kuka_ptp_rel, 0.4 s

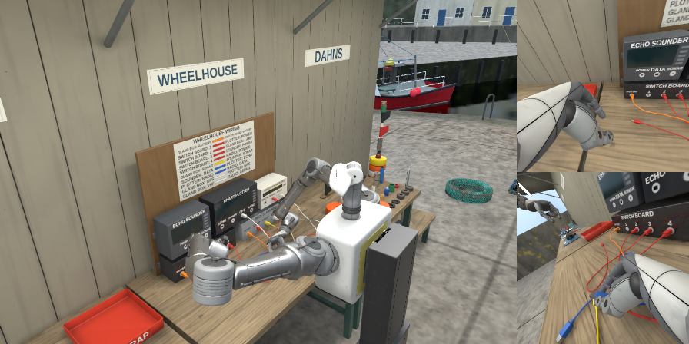R joints 90 46 -135 84 -145 -51 -70, 496 -130 63, -65 55 -52, 67 74 -7, 0, tips 17 40 133, 17 64 135, 7 48 68, -11 46 60. L joints 109 106 -116 130 -117 41 -87, 500 344 252, 17 -38 -91, -91 -42 0, 16, tips 15 -28 134, 16 -74 135, 7 -47 80, -11 -44 71. Torso joints 784. Base. Camera -456 1078 1168, 61 -69 -38, -76 -65 -3

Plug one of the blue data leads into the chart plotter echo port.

R: PTP_REL {A1 14.01, A2 4.88, A3 -6.34, A4 17.95, A5 11.27, A6 24.56, A7 12.54}
R: GRIP(0.0)
R: SET_thumb({thumb_x 0.2, thumb_y 1.3, thumb_z 0.1})
R: SET_index({index_x -0.3, index_y -1.5, index_z -1.5})
L: PTP_REL {A1 0.01, A2 -0.19, A3 0.01, A4 -0.09, A5 0.01, A6 0.04, A7 0.09}
L: GRIP(15.9)
